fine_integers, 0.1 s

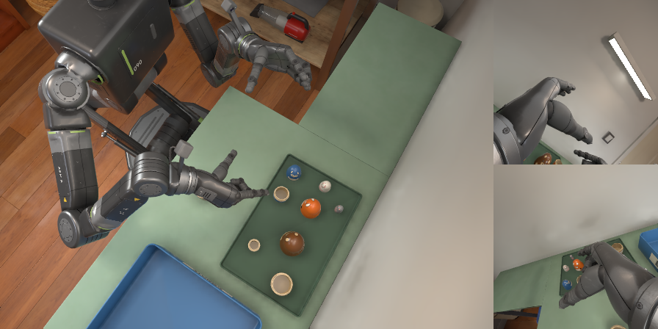R 515 -180 258, 27 80 -53, 92 -38 -10, 72, tips 15 -12 123, 15 106 124, 6 44 74, -10 40 66, -22 39 60. L 488 -11 383, 46 -87 17, -82 -49 -29, 96, tips 15 12 123, 21 -106 124, 4 -106 125, -13 -107 122, -28 -104 102. Base. Camera 620 -380 986, -16 28 -95, 87 49 0
51529,-17993,25795,-19589,-12409,-9981,7191,1512,-1228,12299,1544,10552,12378,640,4374,7436,-970,4016,6645,-2167,3881,5975,48794,-1129,38308,13168,-10920,18789,9600,1503,1196,12309,2111,-10565,12424,396,-10619,12530,-1256,-10690,12154,-2815,-10437,10222,0,0,0

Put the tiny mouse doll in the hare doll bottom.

52418,-17512,23199,-20609,-13008,-9150,7184,1492,-1200,12307,1535,10565,12395,642,4373,7426,-971,4023,6634,-2157,3892,6026,48768,-1123,38325,13148,-10936,18801,9600,1500,1194,12310,2112,-10562,12425,396,-10616,12531,-1257,-10692,12153,-2815,-10435,10223,-5,18,-2
